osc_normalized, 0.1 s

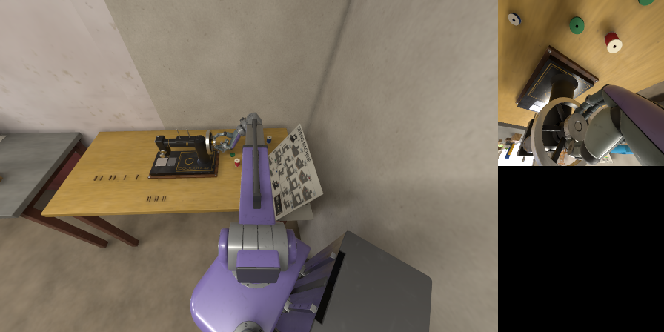R 539 -359 989, 75 67 4, -23 31 -92, 42, tips 14 17 122, 24 75 123, 7 74 123, -8 29 65, -18 31 56. Base. Head -55 52. Camera -1 108 1669, 35 -50 -79, -82 -58 0

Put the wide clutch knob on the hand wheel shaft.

[0.001, 0.002, 0.001, -0.237, -0.180, -0.003, -0.04, 0.000, -0.011, 0.000, 0.000, 0.017, 0.000, 0.000, 0.021, 0.000, -0.001, -0.001, 0.009, -0.003, -0.003, 0.010, 0.000, 0.000, 0.000, 0.000, 0.000]
